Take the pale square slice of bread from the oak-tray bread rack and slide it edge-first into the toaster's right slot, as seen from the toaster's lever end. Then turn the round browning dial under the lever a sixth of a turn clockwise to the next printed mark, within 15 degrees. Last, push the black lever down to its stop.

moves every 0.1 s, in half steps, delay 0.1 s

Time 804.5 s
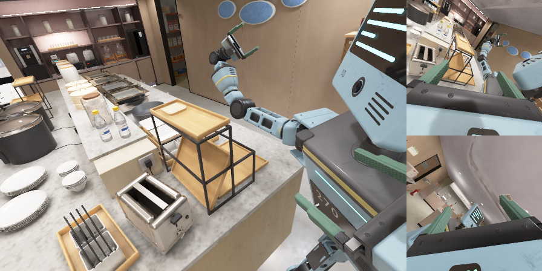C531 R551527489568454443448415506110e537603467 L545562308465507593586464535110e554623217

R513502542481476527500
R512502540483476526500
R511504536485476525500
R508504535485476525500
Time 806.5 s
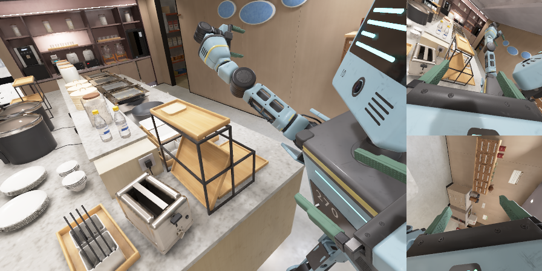C531 R546539515585539534516417553110e534565447 L545562308465507593586464535110e554623217

R467524502482474524500
R466526498482476524500
R466526498482476524500
R463524496484476524500
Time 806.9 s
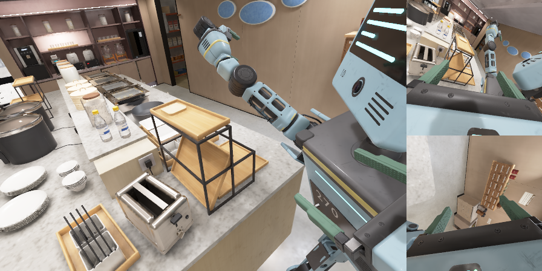C531 R538545515569558543519428567110e533562442 L545562308465507593586464535110e554623217

R463526494484476524500
R462526491483476526500
R461526487483476526500
R461524487484476524500
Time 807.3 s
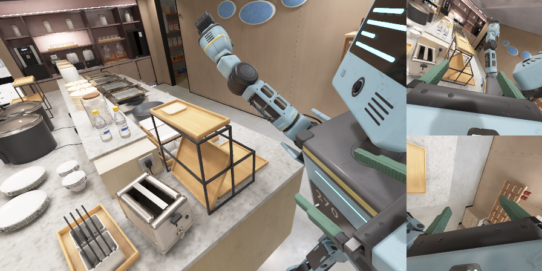C531 R530550514548575545518441579110e533559438 L545562308465507593586464535110e554623217

R470518490489482518500
R486508496
hold
hold
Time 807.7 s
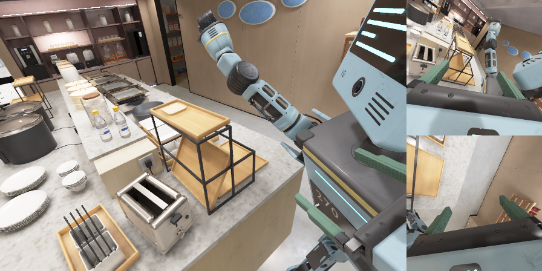C531 R525553512536582544515448584110e532557434 L545562308465507593586464535110e554623217

hold
hold
R483512493493490511500
R464522484485480521500
R456526480482476524500
